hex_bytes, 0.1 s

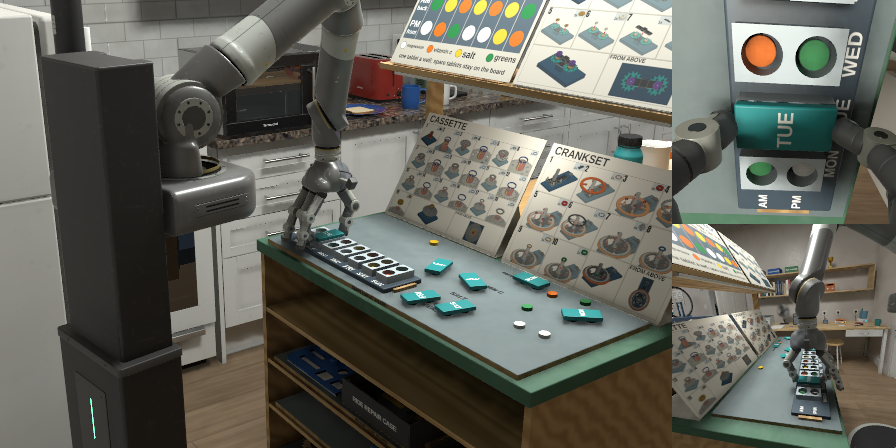R -20 645 1870, 0 100 0, -82 -1 -57, 68, tips 0 -46 174, 30 94 176, 0 45 176, -30 95 176. Base. Camera 702, 0 32 95, 100 0 0

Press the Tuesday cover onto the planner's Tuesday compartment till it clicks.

80B8067988008008008988007EC80180080080080081E810800800800800800800
